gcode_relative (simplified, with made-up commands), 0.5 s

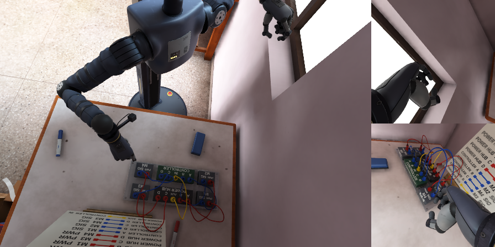R 326 -409 155, -11 19 -98, 98 -15 -14, 12, tips 17 28 106, 17 67 108, 6 43 74, -10 40 66, -21 39 60. L 386 212 537, 50 0 -87, -87 0 -50, 12, tips 17 -28 106, 17 -66 108, 6 -43 74, -10 -40 66, -21 -39 60. Base. Camera 552 -450 1044, -19 34 -92, 62 77 16

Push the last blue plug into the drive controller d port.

M2
